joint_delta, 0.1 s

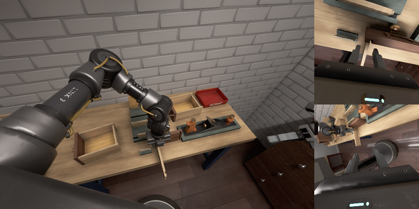R joints 85 78 -83 113 -63 35 111, 421 -348 1158, 0 71 -71, 39 -65 -65, 45. L joints 89 5 -122 108 -60 -11 37, 409 73 940, 1 0 -100, 44 -90 0, 36. Torso joints 883. Base. Camera 128 16 1577, 66 14 -74, 21 -98 0

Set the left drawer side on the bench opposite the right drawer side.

R499499499499501499499500 L556517511507500559389500 T501
